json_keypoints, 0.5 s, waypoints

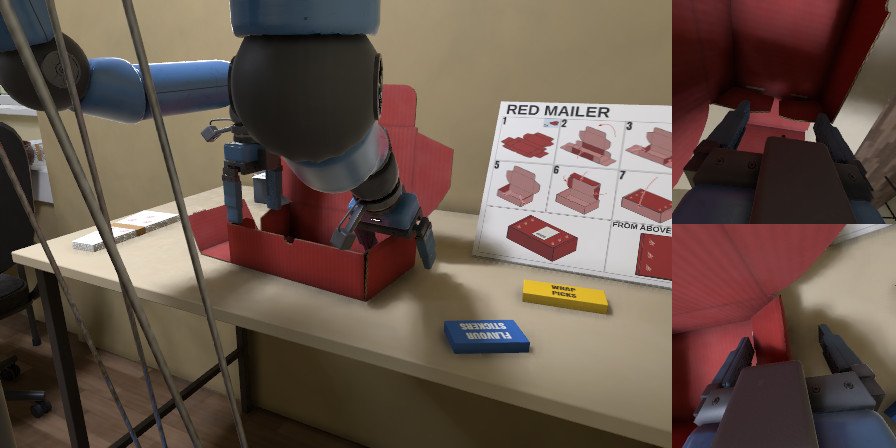R 489 -138 43, 56 -6 -83, -11 -99 -1, 94. L 477 136 83, 0 1 -100, -99 11 0, 93. Base. Camera -215 -384 325, 85 43 -30, 46 -89 0
{"right": {"points": [421.4, -131.0, 142.4, 495.1, -81.3, 43.7, 482.1, -194.6, 42.8]}, "left": {"points": [477.9, 135.0, 203.1, 421.3, 142.1, 83.3, 533.4, 129.4, 82.8]}, "base": [0.0, 0.0, 0.000]}

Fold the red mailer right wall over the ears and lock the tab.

{"right": {"points": [425.2, -131.1, 125.2, 494.1, -120.5, 25.9, 490.0, -156.6, 25.9]}, "left": {"points": [480.6, 135.9, 189.7, 422.1, 143.0, 70.7, 535.4, 130.2, 68.9]}, "base": [0.1, -0.1, 0.000]}
